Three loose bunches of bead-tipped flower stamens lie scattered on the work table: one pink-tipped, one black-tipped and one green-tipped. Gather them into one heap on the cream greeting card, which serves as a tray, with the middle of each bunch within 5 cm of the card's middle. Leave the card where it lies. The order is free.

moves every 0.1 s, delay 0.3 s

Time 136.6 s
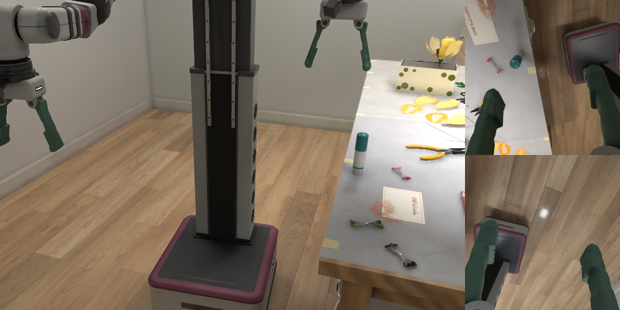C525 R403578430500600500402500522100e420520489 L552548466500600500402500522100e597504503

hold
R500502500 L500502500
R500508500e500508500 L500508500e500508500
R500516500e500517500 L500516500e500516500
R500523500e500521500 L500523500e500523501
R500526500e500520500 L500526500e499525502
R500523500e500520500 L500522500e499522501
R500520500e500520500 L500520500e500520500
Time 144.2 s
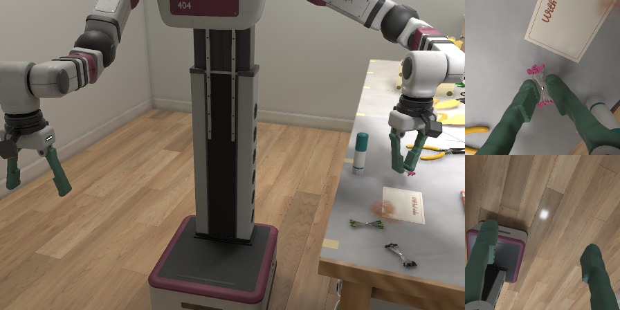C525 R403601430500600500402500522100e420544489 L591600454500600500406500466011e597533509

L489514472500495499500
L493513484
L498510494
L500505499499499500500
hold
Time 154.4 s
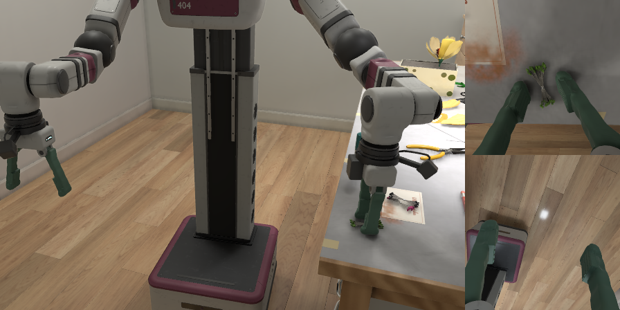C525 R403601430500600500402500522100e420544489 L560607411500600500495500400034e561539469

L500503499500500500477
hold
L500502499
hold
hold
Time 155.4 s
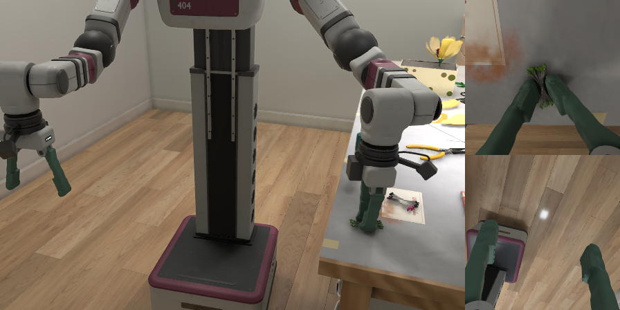C525 R403601430500600500402500522100e420544489 L560607411500600500495500400011e561540470

hold
L501496501
L503490503500499500500
L511483509500495500500
L519479516500491500500
L527482523500489500500
L531488526500488501500
L533494528501488501500
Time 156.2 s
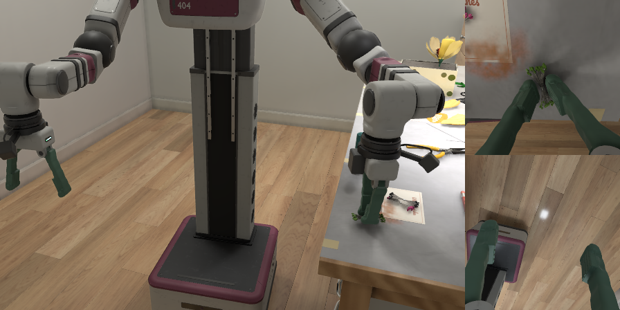C525 R403602430500600500402500522100e420544489 L561603413500600500498500400011e565540472

L532499527501488500500
L528506524500489500500
L523511520500491500500
L514512512501494500500
L506509504501497500500
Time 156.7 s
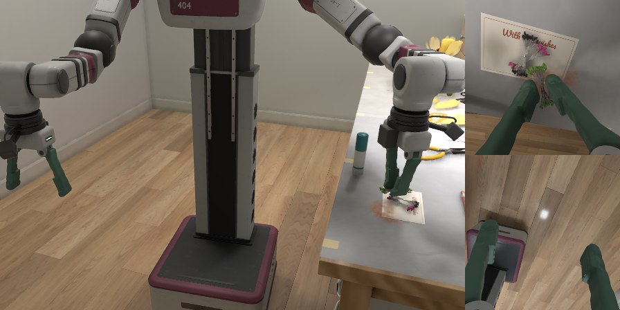C525 R403601430500600500402500522100e420544489 L576597425500600500517500402011e581539486

L501505500500499500500
hold
L499500501
hold
L500500500
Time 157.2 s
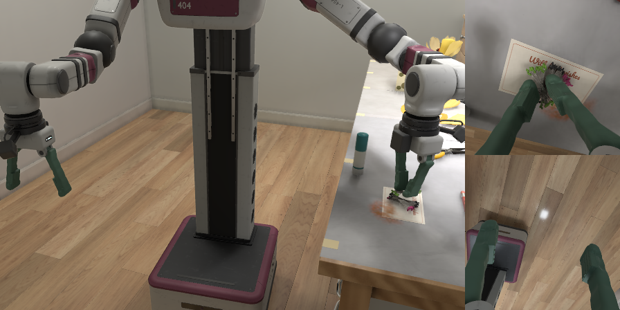C525 R403601430500600500402500522100e420544489 L585602432500600500530500404011e585540491

hold
L500500500500500500540
L500500500500500500540
L500500500500500500540
L500500500500500500540
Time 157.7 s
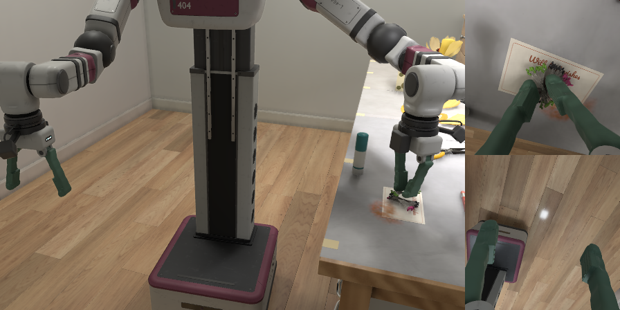C525 R403601430500600500402500522100e420544489 L584602432500600500530500404011e585540491

L500499500500500500540
L500497500500500500540
L500493500500500500540
L499483502500500500536
L498473504
